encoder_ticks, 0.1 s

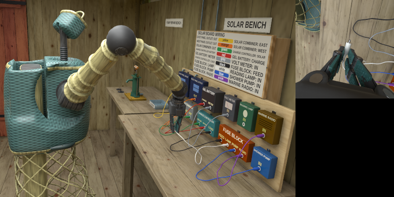R joints 162 48 5 121 125 53 130, 592 -402 188, 2 10 -99, 98 -21 0, 13. Torso joints 653. Base. Camera -95 -1675 726, 36 90 -26, 93 -36 5
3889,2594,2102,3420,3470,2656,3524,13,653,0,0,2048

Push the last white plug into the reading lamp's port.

3943,2597,2028,3395,3483,2661,3600,0,653,0,0,2048
